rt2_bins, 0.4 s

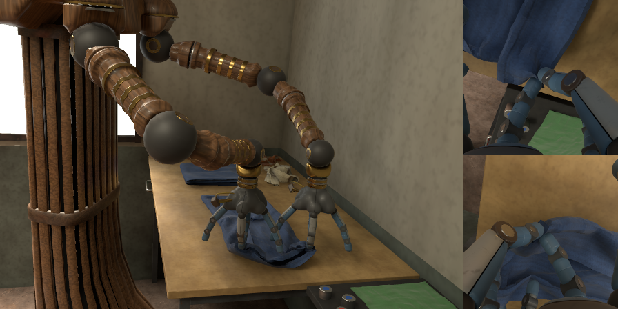R 517 -158 881, 0 -5 -100, 1 100 -5, 0, tips 0 -8 178, 115 0 177, 0 11 177, -115 0 177. L 721 -93 885, 1 -5 -100, 1 100 -5, 0, tips 0 8 180, 116 0 177, 0 -11 180, -116 0 177. Base. Camera 669 -1361 1484, -16 95 -26, 98 18 7

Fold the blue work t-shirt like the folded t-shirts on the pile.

0 121 141 148 124 128 128 255 128 128 128 128 128 128 128 128 128 128 128 128 122 142 147 125 128 128 255 128 128 128 128 128 128 128 128 128 128 128 128 128 128 128
